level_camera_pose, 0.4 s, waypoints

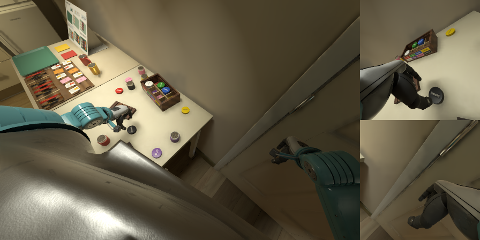R 371 478 155, 0 100 1, 61 -1 80, 33, tips 16 14 124, 15 79 125, 6 44 74. L -262 540 336, 0 100 0, -25 0 -97, 34, tips 15 -13 124, 15 -80 125, 6 -44 74. Base. Head 31 57. Camera 620, 0 84 54, 100 0 0
R593619289500600501561499580033t500500500i500500500m500500500 L435635334500600500475500403034t500500500i500500500m500500500 B500500500 E500500

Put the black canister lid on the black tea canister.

R593620289500600501561499580033i501500500 L434639333500600500475500403034t500501500
